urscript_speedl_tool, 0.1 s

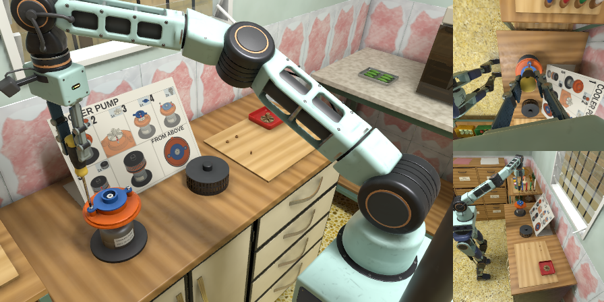R -302 449 622, 0 100 1, -87 -1 48, 32. Base. Camera 1637, 2 59 81, 100 -3 0

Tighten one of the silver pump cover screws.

speedl(in_tool([-0.009, -0.012, 0.002, 0.01, -0.02, -2.01]), a=5)
rq_move(212)
set_base([0.000, 0.000, 0.00])
